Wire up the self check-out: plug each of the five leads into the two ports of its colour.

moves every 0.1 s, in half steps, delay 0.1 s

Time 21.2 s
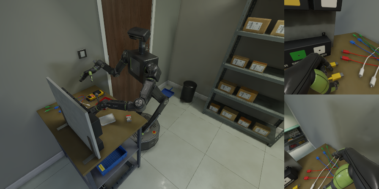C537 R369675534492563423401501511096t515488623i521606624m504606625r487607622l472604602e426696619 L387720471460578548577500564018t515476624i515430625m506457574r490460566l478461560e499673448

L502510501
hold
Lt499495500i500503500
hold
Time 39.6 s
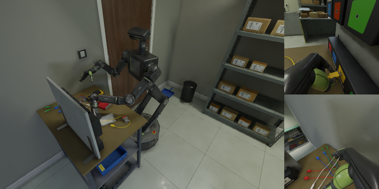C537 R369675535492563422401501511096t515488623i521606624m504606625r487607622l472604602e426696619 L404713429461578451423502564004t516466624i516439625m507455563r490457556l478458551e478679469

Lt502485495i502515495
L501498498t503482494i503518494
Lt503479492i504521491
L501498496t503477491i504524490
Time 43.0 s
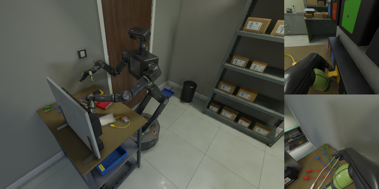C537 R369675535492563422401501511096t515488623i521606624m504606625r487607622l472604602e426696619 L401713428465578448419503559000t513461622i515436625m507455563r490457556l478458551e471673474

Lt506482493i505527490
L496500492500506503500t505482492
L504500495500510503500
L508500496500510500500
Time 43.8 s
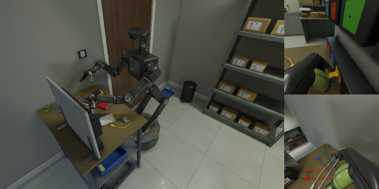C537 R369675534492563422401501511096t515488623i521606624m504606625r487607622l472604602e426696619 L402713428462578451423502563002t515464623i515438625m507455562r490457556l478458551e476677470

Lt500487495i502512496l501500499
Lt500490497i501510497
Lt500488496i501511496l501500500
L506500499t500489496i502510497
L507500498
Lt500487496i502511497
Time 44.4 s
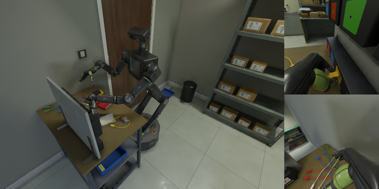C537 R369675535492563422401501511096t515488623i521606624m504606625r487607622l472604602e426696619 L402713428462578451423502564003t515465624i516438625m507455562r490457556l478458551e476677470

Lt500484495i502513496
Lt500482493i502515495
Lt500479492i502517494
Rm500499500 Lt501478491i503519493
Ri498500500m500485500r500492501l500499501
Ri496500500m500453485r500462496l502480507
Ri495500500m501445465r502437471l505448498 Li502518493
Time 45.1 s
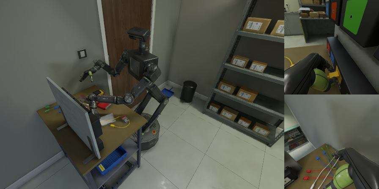C537 R369675535492563422401501511096t515488623i521606624m504602625r487605622l472604602e426696619 L402713428461578451423502564003t515464624i517439625m507455562r490457556l478458551e476677470

Rm502458453r502447450l507438471
Ri498500500m502483464r502474452l505459452
Rm501495483r501496473l502486462
Rm501499495l500500483
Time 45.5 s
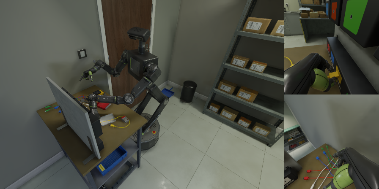C537 R369675535492563422401501511072t515488623i516604624m505546585r489541583l478543589e426696619 L402713428461578451423502564003t515464624i516439625m507455563r490457556l478458551e477677470

hold
R508496496t500511501i500489501m500500499r500500499l501501498 Lt500489496i501509497
R516492490500504500500r500500499 Lt501500500i500501500
R533486475502508501500t500513500i500487500 Lt500502500i500498500
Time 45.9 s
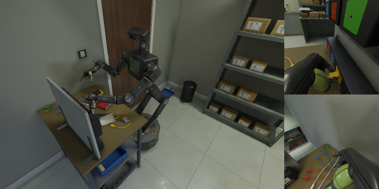C537 R369675534492563422401501511068t515490624i515602625m506544575r490540567l479539561e426696619 L402713428461578451423502564003t515465624i516438625m507455563r490457556l478458551e477677470

R550478461503514500500t500510496i500487489l500500499 Lt500504500i500496500
R566470448504518498500t500512490i500486484 Lt500509500i500491500m500500502r500501502l500501501
R578466439504522498500t501512484i501489485 L503498500t499510500i499493500m500501507r500503504l501503503
R578466439503522500500t501510486i501490492 L505492504t500508500m500502508r500501505l501502506e499494494
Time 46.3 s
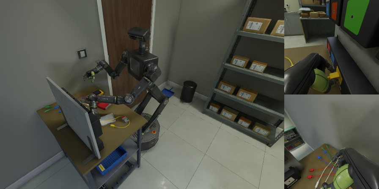C537 R378671527485564424402501520040t515507620i516581616m506544574r490540566l479539560e425698607 L403713427462578450423502563011t515470624i516434625m507455563r490457556l478458551e477677470

R574468444503520500500t501511491i501490497 L510482510t500503500m500501507r500501503l501502505
R558472457503516500500t501510497 L518468520502502501500m500500502r500500502l500500502
R540482473503510500500t501511499i501495500e513494430 L524454530504504501500m500500502r500500502l500500502
R521490486t500505500i500499500e518502455 L527448530510510503500m500500502r500500502l500500502
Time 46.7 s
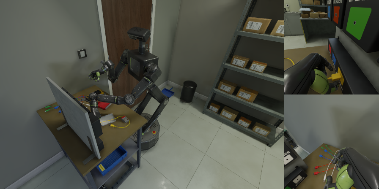C537 R393665516474565429406501535020t517521606i517570607m506544574r490540566l479539560e424696584 L404710429461578451423502564019t515477624i515429625m507457571r490459561l479461556e478677468

R509496495500502500500t499499499i500496499m500500499r500500499l500500499e512504479 L527456524519518502500r500500502
Rt499497500i500497500m500500501r500500499l501500500e504500495 L525468517523526503500m500499502r500500502l500500502
Rt500501500m500500501r500500501l501500500 L521476512526528506500r500500502
Rm500500501r500500501 L523482506525530505500r500500502
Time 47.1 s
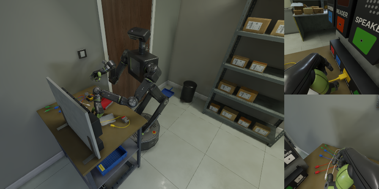C537 R396664514473566430407501537015t517525606i517567607m506544574r490540566l479539559e426697578 L409701435456582463430494571019t515477624i515429625m507457573r490459563l478461558e486680462

Rt500501500i500498500 L529488503521532506500
Rt501507498i501492497m500500497r500500498l500500498 L537492499518534510500r500501501
Rt501502500i500501500m500500499r500500499l499500500 L541492494513534513500e580510465
Ri500502501l500500501 L548486492504534514500e590504462
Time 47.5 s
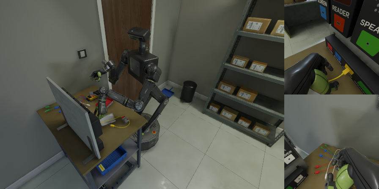C537 R395664514473566430407501537011t517527606i518563607m506543574r490540566l479539559e426697579 L415699437445583491451477584020t515477624i515429625m507456574r490459566l478461559e498682456

Rm500500502r500500501l500500501 L553480492499534514500
Rm500500501 L559470491491534514500
L563458492486534514500
L563448495479532514500
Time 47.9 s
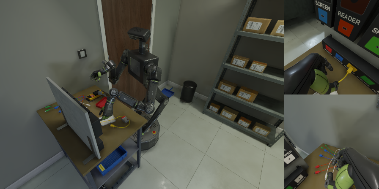C537 R395664514473566430407501537010t518529606i518565608m506543574r490540566l479539560e426697579 L426695436437577506476473593020t515477624i515429625m507456574r490460566l478461559e519682448

L562444499476528511500
L558442501474526510500
L556444501475524508500e593446481
L546454504481518508500e577446485
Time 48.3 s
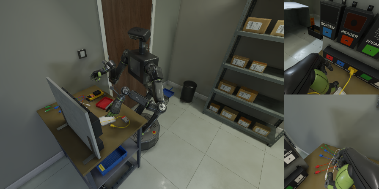C537 R396664514473566430407501537010t518529606i518565608m506543574r490540566l479539560e426697579 L437685435432573508497486599020t515477624i515429625m507456574r490460566l478461559e540676443

L530468504487512507500
L515480504492506504500
hold
hold
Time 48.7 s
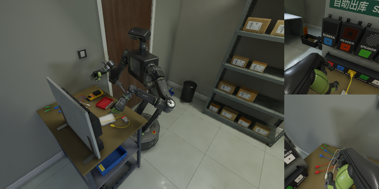C537 R396664514473566430407501537010t518529606i518565608m506543574r490540566l479539560e426697579 L446677435430571507509499600020t515477624i515429625m507456574r490460566l478461559e553667441

L500498503500500500500
L502498501
hold
hold
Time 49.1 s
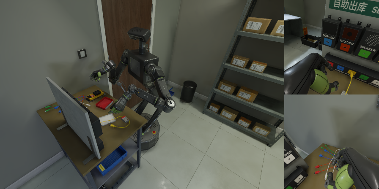C537 R395664514473566430407501537010t518529606i518565608m506543574r490540566l479539560e426697579 L446676435430571507510500600020t515477624i515429625m507456574r490460566l478461559e553667441

hold
hold
R501496506 L498496506
L496496507
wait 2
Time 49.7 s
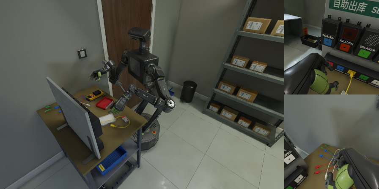C537 R396663514473566430407501537010t518529606i518565608m506543574r490540566l479539560e426697579 L445676436430571507510500600020t515477624i515429625m507456574r490460566l478461559e552667441

L500498503
hold
B500500502
B500499508
B499498517
B498497527
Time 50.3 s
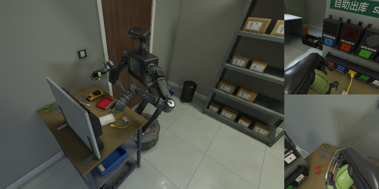C537 R396663512474566429407501536010t518529606i518565608m506543574r490540566l479539560e426697578 L447676435430571506508500600020t515477624i515429625m507456574r490460566l478461559e553668442

B498496535
B498495544
B498495551
B497494558
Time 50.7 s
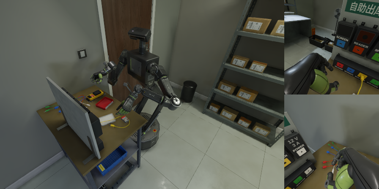C537 R401663504480566427404501527010t518529606i518565608m506543574r490540566l479539560e424697572 L459676432429571499499500600020t515477624i515429625m507456574r490460566l478461559e564668449

R500498503 B497493565
B497493571
B497493574
B496492577
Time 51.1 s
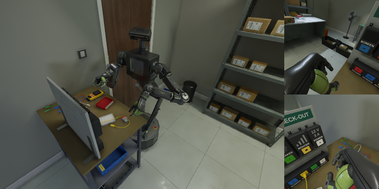C537 R414663486497566425400501505010t518529606i518565608m506543574r490540566l479539560e423697559 L487676428431571484477500597020t515477624i515429625m507456574r490460566l478461559e583668464

B496491581
B496491583
B497491584
B497491583
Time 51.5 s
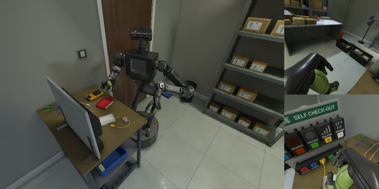C537 R434663470515566426402501481010t518529606i518565608m506543574r490540566l479539560e424697543 L518676431437571468455500589020t515477624i515429625m507456574r490460566l478461559e603668489

B496492581
B496492579
B497492576
B497492572
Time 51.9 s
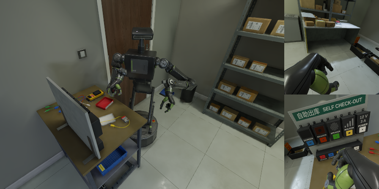C537 R456663459532566432409501458010t518529606i518565608m506543574r490540566l479539560e430697527 L547676441446571454435500576020t515477624i515429625m507456574r490460566l478461559e616668518

B497493566
B497494559
B497495552
B498496545
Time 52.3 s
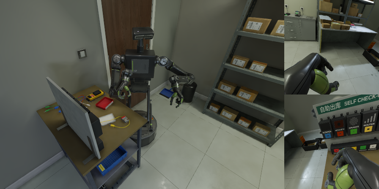C537 R476663454544566439419501442010t518529606i518565608m506543574r490540566l479539560e437697516 L568676454456571444421500562020t515477624i515429625m507456574r490460566l478461559e621668544

B498496537
B499497529
B499498519
B499499510
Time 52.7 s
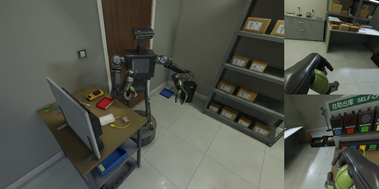C537 R487663453551566444425501434010t518529606i518565608m506543574r490540566l479539560e442697510 L579676463462571440415500553020t515477624i515429625m507456574r490460566l478461559e622668559

hold
hold
hold
hold
R488500506500504500500e514510514
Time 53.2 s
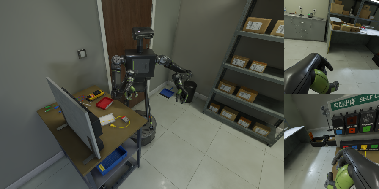C537 R488663453551566445426501433010t518529606i518565608m506543574r490540566l479539560e443697509 L580676464463571440415500552020t515477624i515429625m507456574r490460566l478461559e622668562

R475504508502510501500e530520530
R456508516502518501500e543526545
R438512522503526503500e542528553
R424516526505534504500e538526554
